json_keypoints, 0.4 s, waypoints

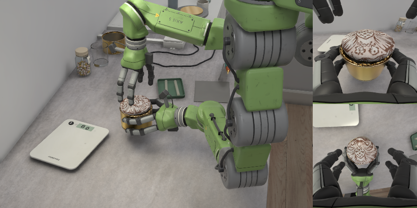R 558 17 939, 4 2 -100, 21 -98 -1, 109, tips 19 -62 147, 18 63 146, -18 63 146, -18 -62 147. L 550 31 851, 94 20 -26, 21 -98 0, 93, tips 18 57 147, 18 -52 147, -18 -53 147, -18 56 147. Camera -293 977 1711, 53 -65 -54, -79 -62 -2
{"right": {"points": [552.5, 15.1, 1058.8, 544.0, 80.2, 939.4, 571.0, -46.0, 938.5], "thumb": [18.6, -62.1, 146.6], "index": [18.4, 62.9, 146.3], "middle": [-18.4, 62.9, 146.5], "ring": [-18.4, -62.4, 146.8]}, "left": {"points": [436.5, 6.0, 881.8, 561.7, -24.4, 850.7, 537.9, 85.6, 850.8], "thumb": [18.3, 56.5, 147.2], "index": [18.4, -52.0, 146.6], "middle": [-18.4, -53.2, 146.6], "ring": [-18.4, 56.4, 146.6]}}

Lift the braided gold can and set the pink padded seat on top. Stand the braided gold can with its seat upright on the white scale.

{"right": {"points": [570.4, -66.6, 1083.5, 561.5, -1.5, 964.0, 588.4, -128.2, 963.2], "thumb": [18.6, -62.2, 146.6], "index": [18.4, 63.4, 146.8], "middle": [-18.4, 63.0, 146.4]}, "left": {"points": [443.1, 11.9, 882.3, 567.0, -9.1, 851.1, 544.8, 85.8, 851.2], "thumb": [18.4, 46.9, 148.1], "index": [18.4, -33.9, 146.5], "middle": [-18.4, -35.1, 146.6], "ring": [-18.4, 32.5, 146.6]}}
